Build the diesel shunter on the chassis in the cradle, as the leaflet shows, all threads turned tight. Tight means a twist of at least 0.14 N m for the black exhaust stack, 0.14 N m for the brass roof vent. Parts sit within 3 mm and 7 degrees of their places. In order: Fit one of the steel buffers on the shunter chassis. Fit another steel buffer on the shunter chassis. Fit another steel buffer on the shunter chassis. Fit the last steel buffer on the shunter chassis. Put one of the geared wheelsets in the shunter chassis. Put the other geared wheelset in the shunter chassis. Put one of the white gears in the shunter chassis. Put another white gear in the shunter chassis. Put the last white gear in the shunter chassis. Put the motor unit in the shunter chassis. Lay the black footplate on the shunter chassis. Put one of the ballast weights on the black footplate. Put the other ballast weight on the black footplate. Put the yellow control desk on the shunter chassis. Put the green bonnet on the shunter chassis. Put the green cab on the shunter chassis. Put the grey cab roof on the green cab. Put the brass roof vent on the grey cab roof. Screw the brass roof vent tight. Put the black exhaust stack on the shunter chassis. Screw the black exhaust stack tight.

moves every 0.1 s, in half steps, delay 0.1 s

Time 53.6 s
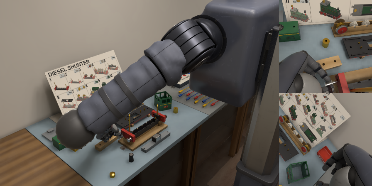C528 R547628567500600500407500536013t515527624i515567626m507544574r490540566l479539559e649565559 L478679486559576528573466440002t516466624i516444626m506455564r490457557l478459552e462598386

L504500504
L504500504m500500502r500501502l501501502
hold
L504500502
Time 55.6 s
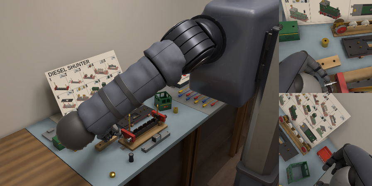C528 R547628567500600500407500536013t515527624i515567626m507544574r490540566l479539559e649565560 L479679486559576528573466440001t515466624i516444626m507456567r490459559l479459554e463598386

L494500499t502491498i502510497m500500498r500499498l500500499
L494500503t501494499i501507498
Lt501496499i501505498r499500500
L502500502m500500501r500501501l500500501
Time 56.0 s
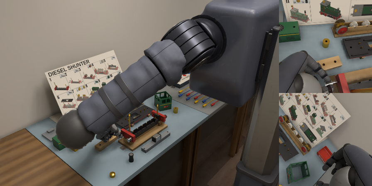C528 R547628567500600500407500536013t515527624i515567626m507544574r490540566l479539559e649565559 L478679486559576529573466440001t516466625i516444626m507456566r490458558l479459553e462598386

L504500502t500495498m500500502r500501502
L506500505
hold
hold
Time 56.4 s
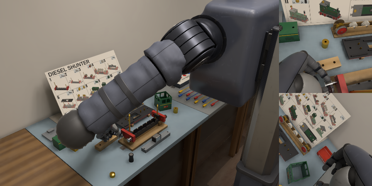C528 R547628567500600500407500536013t515527624i515567626m507544574r490540566l479539559e649565559 L478679487559576528573466440001t515466624i516444626m507456567r490459560l478459554e462599387

hold
L507498507
L513498512
L509500509
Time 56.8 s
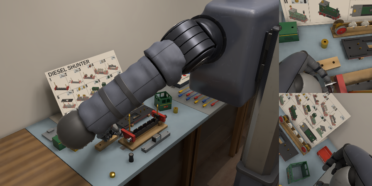C528 R547628567500600500407500536013t515527624i515567626m507544574r490540566l479539559e649565559 L479679488559576528573466440001t515466624i516444626m507456567r490459560l478459554e463600387

L504500504
hold
hold
Lt500497499i500503499
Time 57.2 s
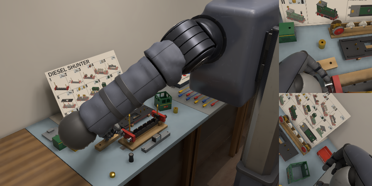C528 R547628567500600500407500536013t515527624i515567626m507544574r490540566l479539559e649565559 L480679489559576529573466440001t515467624i516444626m507456567r490459560l478459554e463600388

Lt501500500i500501500
Lt500502500i500498500
Lt500503500i500497500
Lt500504500i499496500
Lt500508500i499490500m500500502r500500502l500500501
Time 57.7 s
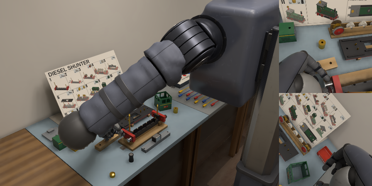C528 R547628567500600500407500536013t515527624i515567626m507544574r490540566l479539559e649565559 L480679489559576528573466440005t514469624i516442626m507456568r490459560l478459554e463600388

Lt501508500m500501503l500500502
Lt501508500m500501504r500500503l500500503
Li500498500m500501504l500500502
Lm500500502r500500502l500500502
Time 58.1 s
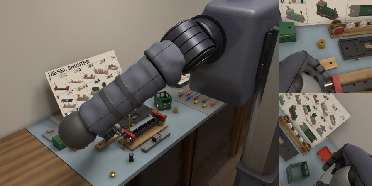C528 R547628567500600500407500536013t515527624i515567626m507544574r490540566l479539559e649565559 L480679489559576528573466440017t514477624i515433626m507457571r490459562l478459556e463600388

R493504493502500498500 L500492500t502502501m500500502r500500502
R480508482506496497500 L500476500r500500502
R462514465511492495500 L496454498500502502500t503500501l501500501e485472488
R443522449515488496500 L489434489499506506500r500501501e478458483
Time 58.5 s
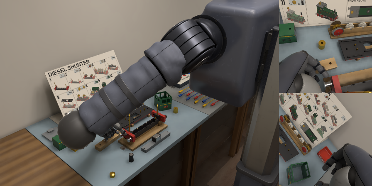C528 R544629564501600503406500535013t515527624i515567626m507544574r490540566l479539559e644571561 L480675489559576528572466440019t515479625i515433626m507457574r490459565l478459558e461597386

R429528437517484494500 L475428475494512513500t500495500r500501501l500501501
R423530431521484492500 L460428459491520523500t499495500l500501501
R422530427521484494500 L451430450491526529500
R422532425521484496500 L450432448492526531500
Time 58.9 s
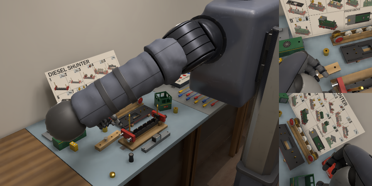C528 R528636551505598517403501524013t515527624i515567626m507544574r490540566l479539559e624592562 L473660482550584519570473433015t516475625i515433626m507457574r490460566l478460559e457584379

R424532427523482497500 L452432448492524531500
R424532427523482497500 L452434446492524531500
R424534427521484496500e395550466 L452434446494524534500
R424536427521484496500e400540460 L450434446496522534500
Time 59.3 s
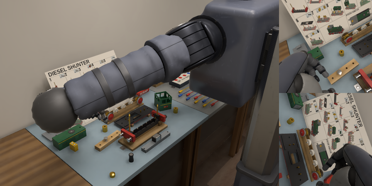C528 R511643535505594533401501511013t515527624i515567626m507544574r490540566l479539559e600606555 L461645469530595506561485422014t516474625i515433626m507457574r490460566l478461559e458571368

R426536427522482499500e407534455 L452436448496520532500
R426536427520482500500e413530450 L457442453497518530500
R428538427520484500500e418526446 L464452460497514524500
R428538427520484500500e420520443 L473464471500510518500
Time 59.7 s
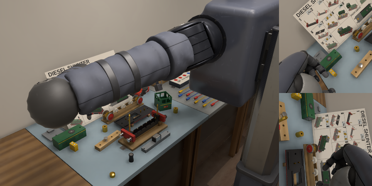C528 R494651519501587549400502498013t515527624i515567626m507544574r490540566l479539559e580613544 L450632458507600500551497414014t516474625i515433626m507457574r490460566l478461559e463562358

R430540428520482502500e426516439 L484478484501506510500
R430542428522482504500e433512436 L493492493500502504500
R432544428522484504500e436510430
R434546428520484504500e440508427
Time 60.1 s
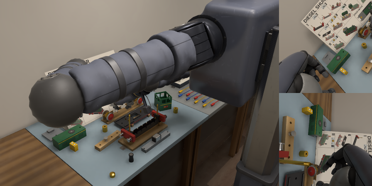C528 R478659503492578562401502486013t515527624i515567626m507544574r490540566l479539559e564616529 L447628455500600500548500412014t516474625i515433626m507457574r490460566l478461559e465560355

R439552431517484506500e450506426
R449556438517486508500e462508423
R465556456511490505500e486516430
R486552480504494502500e503520452
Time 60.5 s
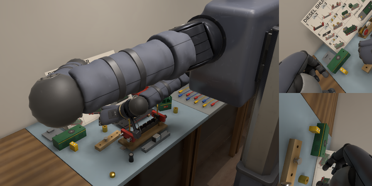C528 R465670489482568572403500476013t515527624i515567626m507544574r490540566l479539559e555618512 L447628454500600500548500412014t516474625i515433626m507457574r490460566l478461559e465560355

R500538498
R504518502
hold
hold
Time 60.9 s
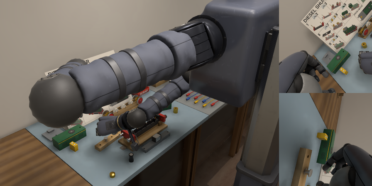C528 R464676488481567572403500474013t515527624i515567626m507544574r490540566l479539559e556619509 L447628455500600500548500412014t516474625i515433626m507457574r490460566l478461559e465560355

hold
R500500500
Re487488509
Re478480514
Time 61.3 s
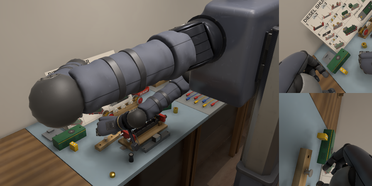C528 R464677488481567571403500474013t515527624i515567626m507544574r490540566l479539559e555618510 L447628455500600500548500412014t516474625i515433626m507457574r490460566l478461559e465560355

R500504502e481482512
R502514502e486488502
R502522502e493494495
R502528500500500500500e497502488
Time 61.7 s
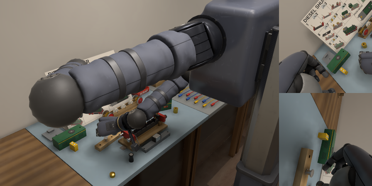C528 R464679488481567572403500474013t515527624i515567626m507544574r490540566l479539559e552615511 L447628455500600500548500412014t516474625i515433626m507457574r490460566l478461559e465560355

R502530500e500506484
R500528500e500506484
R500520500
hold
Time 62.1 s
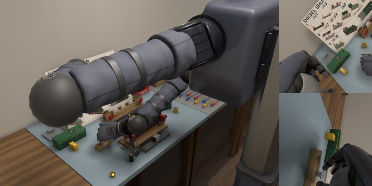C528 R464685488481567572403500474013t515527624i515567626m507544574r490540566l479539559e552616508 L447628455500600500548500412014t516474625i515433626m507457574r490460566l478461559e465560355

hold
Rt500502500i500495499
Rt500505500i500493499
R500500500
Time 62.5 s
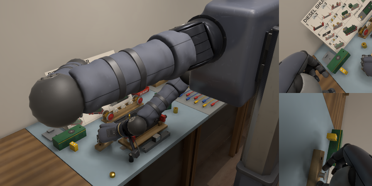C528 R465685488481567572403500474010t515529624i515563625m507544574r490540566l479539559e552617508 L447628455500600500548500412014t516474625i515433626m507457574r490460566l478461559e465560355

Rt500504500i500496500
Rt500504500i500496500
Rt500504500
Rt500504500i500495500
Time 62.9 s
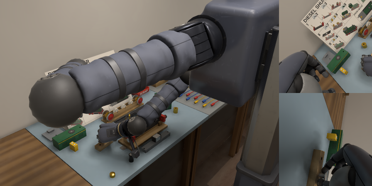C528 R465685488481567572403500474003t515533624i516559625m507544574r490540566l479539559e552617508 L447628455500600500548500412014t516474625i515433626m507457574r490460566l478461559e465560355

Rt500502499i500498499
Rt501505498i501494498m500500498r500501498l500500498
Rm500500497r500500497l501500497
Rt501507498i501493498m500500497
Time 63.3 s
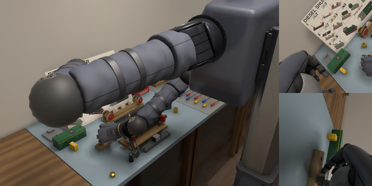C528 R465685488481567572403500474002t515534624i516558625m507544572r490540564l479539558e552617508 L447628455500600500548500412014t516474625i515433626m507457574r490460566l478461559e465560355

Rt500505499i501495499m500500497r500500497l501501497
Rt500504499i501496499m500500497r500500497
Rm500500497r500501498
R500492500
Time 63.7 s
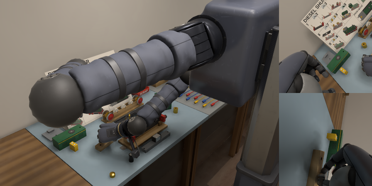C528 R465685488481567572403500474002t515534624i516558625m507544569r490540561l479540555e552617508 L447628455500600500548500412014t516474625i515433626m507457574r490460566l478461559e465560355

R500484500e505504507
R500478500e509506507
R502478502e511506507
R505472507496504500500e517508512
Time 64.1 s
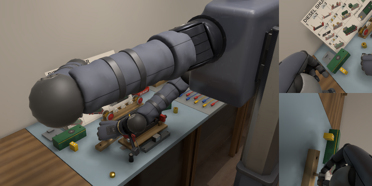C528 R464681488481567572403500474002t515534624i516557625m507544568r491541561l479540555e554617509 L447628455500600500548500412014t516474625i515433626m507457574r490460566l478461559e465560355

R512464516490508499500e526512521
R526460535478516497500e537512543
R544458557464526496500e549508564
R558460571454534497500t501506499i500495499
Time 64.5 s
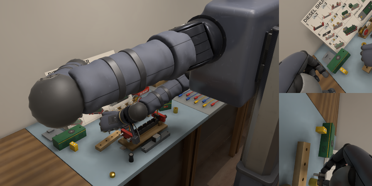C528 R471673495490579561401499486002t515534624i516557625m507544568r491541561l479540555e562620519 L447628454500600500548500412014t516474625i515433626m507457574r490460566l478461559e465560355

R564462576450536500500i500494498m500500499r499501499
R572470577447536506500t501507499i501493498r499501498l500501499
R576474575449534510500t501508498i501492497m500500498l500501498e605504564
R580480574450534514500t501509497i501492497m500500497r500501497e616498558
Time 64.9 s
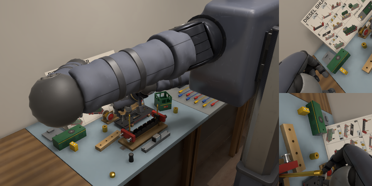C528 R486667511499596526401495514001t515534625i516557625m507544567r490542559l479541554e582621534 L447628455500600500548500412014t516474625i515433626m507457574r490460566l478461559e465560355

R582486574450534518500l500500498e628492547
R586494572451534523500m500501497r500501498e637486536
R587500568453534525500t501507498i501493498r500501498l500501499e642478524
R588506560454532529500t501506498i501494498e642472508
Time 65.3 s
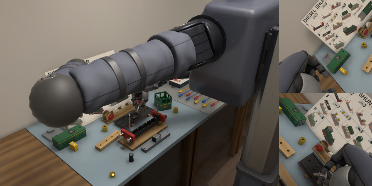C528 R504665525485598490410490542002t515535624i516557625m507545563r490543557l478541552e612618542 L447628455500600500548500412014t516474625i515433626m507457574r490460566l478461559e465560355

R587512552458532533500t501505499i501495499m500500501r499500500e636468491
R576516539466528532500t501506498i501494498r500499501l500499501
R561520527473524529500t501507498i501493498
R547522515481518522500
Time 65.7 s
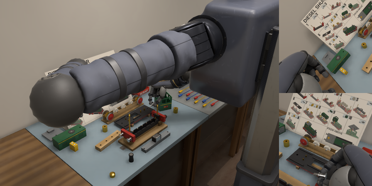C528 R520667534458586471424485564002t515534624i516557625m507545564r490542557l478541552e637613538 L447628455500600500548500412014t516474625i515433626m507457574r490460566l478461559e465560355

R531522510488512517500l501500500
R520520504490508513500t500504499i500496499m500499501
R516520504493506509500m500499502r500500501l501500501
R512518503497504506500m500499502r500500502l500499502
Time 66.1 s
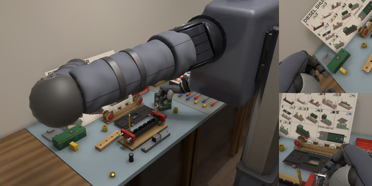C528 R525672536447579467431483570002t515534624i516558626m507544565r490542558l479541552e644614531 L447628455500600500548500412014t516474625i515433626m507457574r490460566l478461559e465560355

R508518501498504504500m500500502
R504516500
R502516500
R502516500
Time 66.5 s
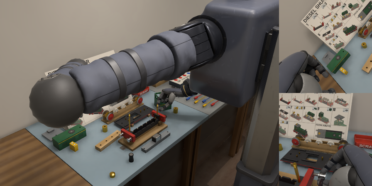C528 R526675536446577467432482572002t515534624i516558626m507544567r490542559l478540554e644616528 L447628455500600500548500412014t516474625i515433626m507457574r490460566l478461559e465560355

R500516500
R500514500
R500514500
hold
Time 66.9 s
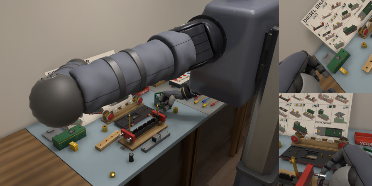C528 R527679536446577467432483571002t515534624i516558626m507544567r490542559l478540554e643617527 L447628455500600500548500412014t516474625i515433626m507457574r490460566l478461559e465560355

R500502500
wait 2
R498500500
R494500499
R492498497
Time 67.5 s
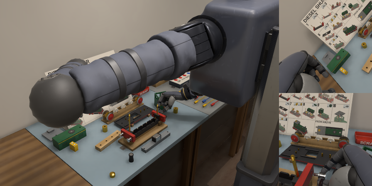C528 R526679536446577467432483571002t515534624i516558626m507544567r490542559l478540554e643617526 L447628455500600500548500412014t516474625i515433626m507457574r490460566l478461559e465560355

R494498495
R495498493
R495498493
hold
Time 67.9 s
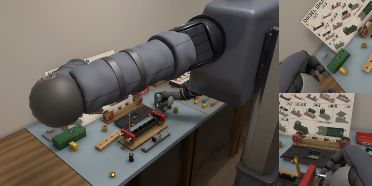C528 R525679534446577467432483571002t515534624i516558626m507544567r490542559l478540554e642618526 L447628455500600500548500412014t516474625i515433626m507457574r490460566l478461559e465560355

hold
hold
R496500498
R493500493
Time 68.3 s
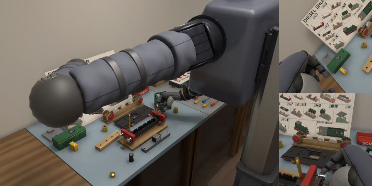C528 R524678534446577467432483571002t515534624i516558626m507544567r490542559l478540554e642618526 L447628455500600500548500412014t516474625i515433626m507457574r490460566l478461559e465560355

R493500491
R493500491
hold
hold
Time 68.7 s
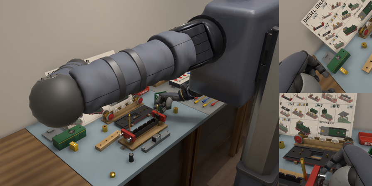C528 R523679533446577467432483571002t515534624i516558626m507544567r490542559l478540554e641620524 L447628455500600500548500412014t516474625i515433626m507457574r490460566l478461559e465560355

hold
hold
Rt501502500i501497499
Rt499500500i500499500
Rt500499500i500502500
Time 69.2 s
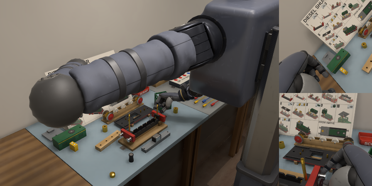C528 R523679533446577467432483571002t515534624i516558626m507544567r490542559l478540554e641620524 L447628455500600500548500412014t516474625i515433626m507457574r490460566l478461559e465560355

Rt500497500i499503500
Rt500496500i499504500
Rt500493500i499508500m500500502r500499502l500500501
Rm500499503r500498503l500500502
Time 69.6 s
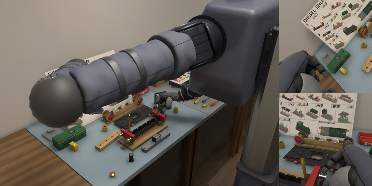C528 R523679533446577467432483571007t514530624i515561626m507544567r490542560l478540554e641620524 L447628455500600500548500412014t516474625i515433626m507457574r490460566l478461559e465560355

Rt501497500m500498504r500498503l500500503
Rm499499504r500499503
hold
R500490500r500500502l501500502 L501504508t500507500i500493500
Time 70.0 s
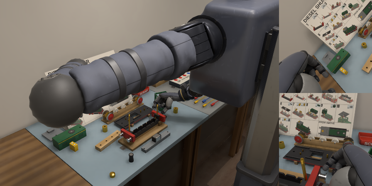C528 R523679533446577467432483571014t515526624i515567626m506543572r490540563l478540557e641619524 L447628455500600500548500412014t516474625i515433626m507457574r490460566l478461559e465560355

R500470500m500501502r500500502 L503510523500498500500t500516500i500484500
R503448506500498498500 L509520541500496498500
R512430519503496490500l500499501 L513530562502492498500
R522420537510490483500t500501500 L515536576502490498500
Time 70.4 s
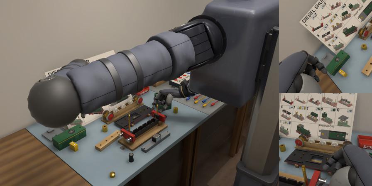C528 R524670534447578467431483571014t515526624i515568626m506543574r490540566l479540559e644614531 L448631461501600500550500413035t515488625i515419626m507457574r490460566l478461559e460566363

R532418552517484476500 L515540584502490498500e466548585
R539422561520480470500 L516542588502490498500
R543422563522480468500 L518542591502490498500
R543422561524480470500 L518544589502488496500
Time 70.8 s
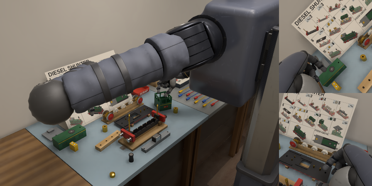C528 R532653546467591474421489560014t515527624i515568626m506544574r490540566l478539559e645590552 L452640480503600502557500418038t515490625i515417626m507457574r490460566l478461559e453577383

R544422559525478471500 L518542587502488498500
R542426559525478473500 L518542587502490498500
R538430557525480477500 L518540589502490498500e508542591
R533440546520482480500 L518542587502488498500e514538590
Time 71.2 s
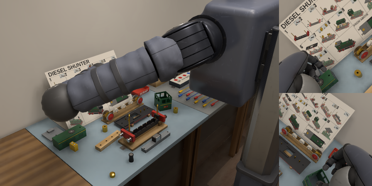C528 R542636560490599490411496545014t515527624i515568626m506544574r490540566l478539559e648571559 L456650500505600503563499423038t515490625i515417626m507457574r490460566l478461559e454588403

R524456535516486486500 L518542587504488498500e522538589
R514474522511492491500 L518544587504490498500
R505490509504496496500 L518542587502490498500
L517544582502490498500
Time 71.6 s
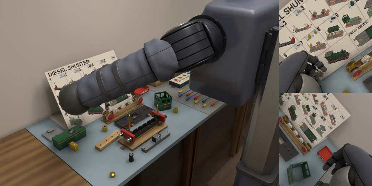C528 R547628567500600500407500537014t515527624i515568626m506544574r490540566l478539559e649566559 L460660520507600506570499428038t515490625i515417626m507457574r490460566l478461559e460596423

L514548572504492500500
L510548550502494500500
L504542521
L498528502
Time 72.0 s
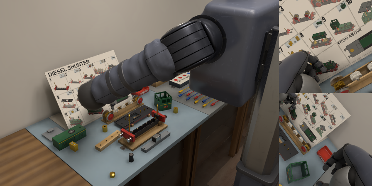C528 R547628567500600500407500537014t515527624i515568626m506544574r490540566l478539559e649566559 L462670534507600507574499432038t515490625i515417626m507457574r490460566l478461559e468602435

L498514496502500500500
hold
hold
hold
